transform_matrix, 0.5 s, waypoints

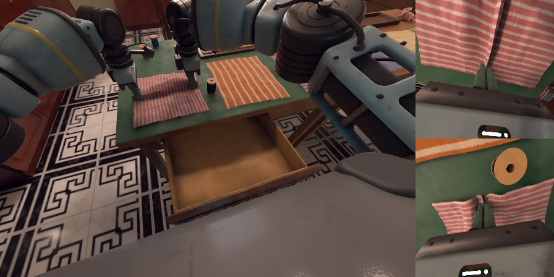R 687 -98 793, 0 0 -100, -100 0 0, 2. L 681 99 793, 0 0 -100, -100 -1 0, 2. Base. Camera 227 -20 1132, 52 -16 -84, -30 -96 0
right matrix: -0.003 -1.000 0.003 0.687 -1.000 0.003 0.004 -0.098 -0.004 -0.003 -1.000 0.793; gripper: 0.002
left matrix: 0.006 -1.000 0.004 0.681 -1.000 -0.006 0.000 0.099 0.000 -0.004 -1.000 0.793; gripper: 0.002
base: 0.000 0.000 0.000

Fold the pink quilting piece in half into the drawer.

right matrix: -0.004 -1.000 0.002 0.687 -1.000 0.004 0.005 -0.098 -0.005 -0.002 -1.000 0.797; gripper: 0.001
left matrix: 0.006 -1.000 0.001 0.682 -1.000 -0.006 0.001 0.099 -0.001 -0.001 -1.000 0.797; gripper: 0.001
